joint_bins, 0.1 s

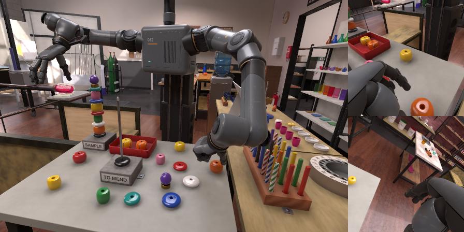R joints 49 87 -43 111 -109 63 -138, 552 -250 308, 0 0 -100, 100 0 0, 96, tips 17 -13 122, 29 106 123, 6 107 125, -18 107 121. L joints 66 60 -117 51 -33 85 67, 436 382 67, -46 21 -87, 27 96 9, 37, tips 17 -10 123, 27 -82 125, 6 -43 75, -13 -40 67. Torso joints 790. Camera 1005 491 401, -86 -40 -31, -43 90 3

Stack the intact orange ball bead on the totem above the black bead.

128 128 128 128 128 128 128 255 128 128 128 128 128 128 128 128 128 128 128 128 126 127 128 127 128 126 127 97 128 128 128 128 128 128 128 128 128 128 128 128 128
